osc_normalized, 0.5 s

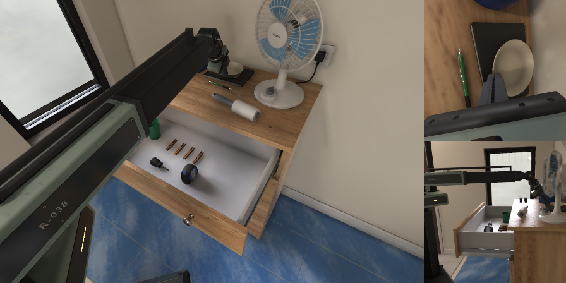R 640 798 219, 36 44 -82, 53 63 57, 2. Camera 395 -87 724, 13 68 -72, 97 -23 -4

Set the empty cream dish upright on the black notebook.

[0.000, 0.000, 0.000, 0.000, 0.000, 0.000, 0.73]
